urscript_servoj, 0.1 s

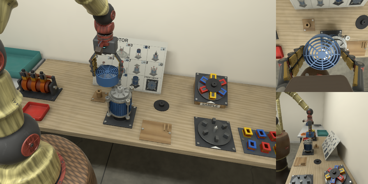R joints -10 2 31 100 1 46 -12, 521 93 1049, 0 1 -100, 37 -93 -1, 105. Torso joints 264. Base. Camera -72 -399 1614, 66 36 -66, 51 -86 4
servoj([-0.1794, 0.0354, 0.5415, 1.7531, 0.0145, 0.8038, -0.2090])
rq_move(52)
set_torso([0.264])
set_base([0.000, 0.000, 0.0000])

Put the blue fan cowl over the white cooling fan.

servoj([-0.0860, 0.0344, 0.5529, 1.7645, -0.0022, 0.7832, -0.2946])
rq_move(72)
set_base([0.000, 0.000, -0.0002])
